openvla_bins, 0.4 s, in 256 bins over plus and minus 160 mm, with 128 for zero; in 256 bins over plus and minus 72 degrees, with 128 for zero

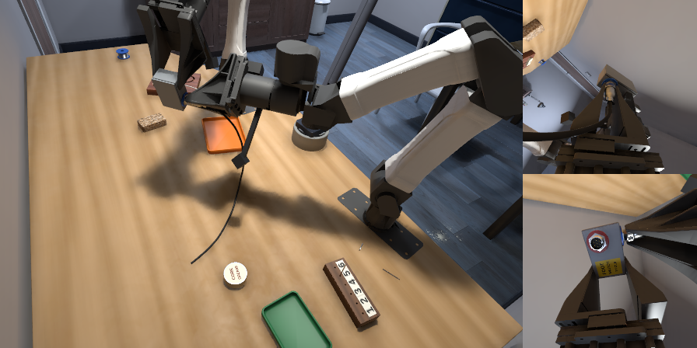R -166 -169 548, -31 91 -29, 95 27 -17, 44. L -127 -137 574, -95 -25 17, -15 -10 -98, 17. Camera 542, 8 -70 -70

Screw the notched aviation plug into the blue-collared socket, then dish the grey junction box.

128 128 128 128 128 128 117 128 128 128 116 125 130 46
